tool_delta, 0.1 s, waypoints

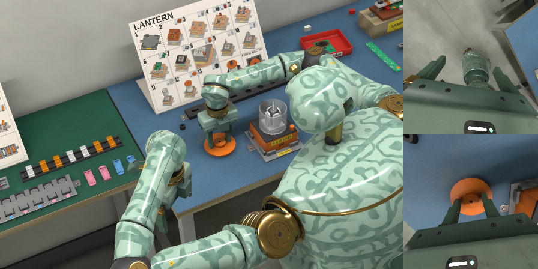R -49 1446 1420, -1 100 0, 91 1 42, 48. L -151 1254 1009, 0 100 0, 46 0 89, 110. Base. Camera 1471, -5 71 71, 100 7 0

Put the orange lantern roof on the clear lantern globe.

R500500500499500500484 L500501500500500501500 B500500500
